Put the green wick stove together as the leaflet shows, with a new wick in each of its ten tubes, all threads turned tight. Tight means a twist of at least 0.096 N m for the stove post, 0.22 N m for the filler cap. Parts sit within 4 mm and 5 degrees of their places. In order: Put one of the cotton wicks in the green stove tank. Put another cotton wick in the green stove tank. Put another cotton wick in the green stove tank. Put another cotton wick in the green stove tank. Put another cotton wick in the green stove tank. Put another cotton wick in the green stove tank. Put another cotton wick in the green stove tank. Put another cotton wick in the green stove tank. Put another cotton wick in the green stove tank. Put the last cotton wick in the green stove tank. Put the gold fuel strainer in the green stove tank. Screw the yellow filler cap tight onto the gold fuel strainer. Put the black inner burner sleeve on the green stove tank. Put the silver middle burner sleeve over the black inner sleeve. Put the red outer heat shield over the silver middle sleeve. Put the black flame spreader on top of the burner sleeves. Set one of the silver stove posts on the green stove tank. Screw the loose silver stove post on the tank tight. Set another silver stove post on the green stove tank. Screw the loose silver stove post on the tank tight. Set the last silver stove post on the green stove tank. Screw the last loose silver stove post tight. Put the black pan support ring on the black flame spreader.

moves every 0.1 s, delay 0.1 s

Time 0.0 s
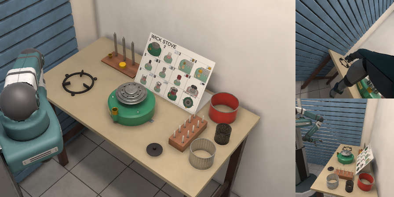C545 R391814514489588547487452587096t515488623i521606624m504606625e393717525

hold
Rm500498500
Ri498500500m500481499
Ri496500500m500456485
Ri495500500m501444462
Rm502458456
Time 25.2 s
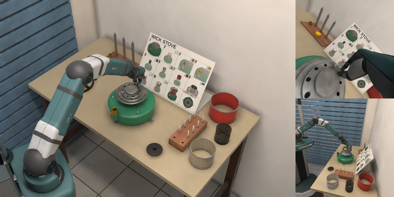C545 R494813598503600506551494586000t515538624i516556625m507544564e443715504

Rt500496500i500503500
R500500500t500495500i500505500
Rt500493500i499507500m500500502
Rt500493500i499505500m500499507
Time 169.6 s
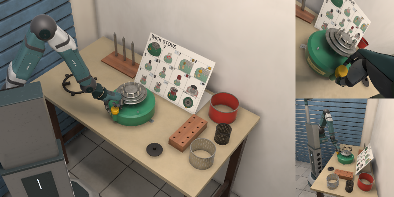C545 R464828568500600500595500530027t509517625i521576626m506544571e406693546

Rt485509499i515491499
Rt495511499i507492499
Rt504513500i499490498
Rt509513500i495489498
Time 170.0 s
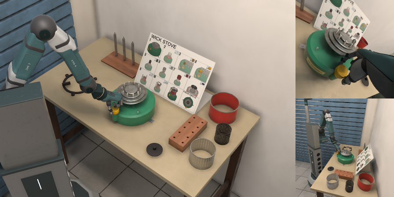C545 R464828568501600501596499530011t496528624i533565625m506544571e406693546

Rt510509501
Rt511508501i494492498
Rt513507500i493492497
Rt514507499i492493497
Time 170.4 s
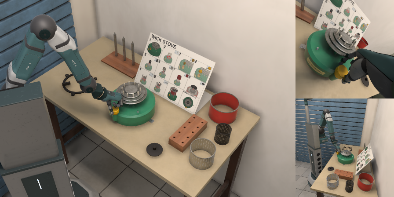C545 R464828568500600500595500530012t497527625i531566626m506544571e406693546

Rt516508498i491493497
Rt516509498i490492497
Rt516510498i491491497
Rt515512498i492490498
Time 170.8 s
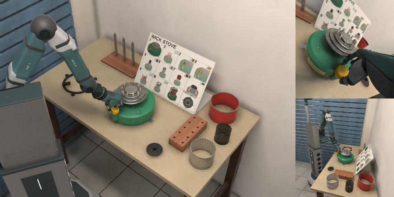C545 R464828568500600500595500531020t507522625i519571625m506544571e406694546

Rt513513498
Rt509500500i496502500
Rt507497500i497504500
Rt505496500i498505500
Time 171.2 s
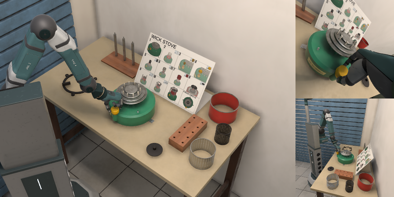C545 R464828568500600500595500531024t515520625i514573626m506544571e406693546

Rt497497500i503503500
Rt487500500i512500500
Rt481505500i519495500
Rt482509499i518492500
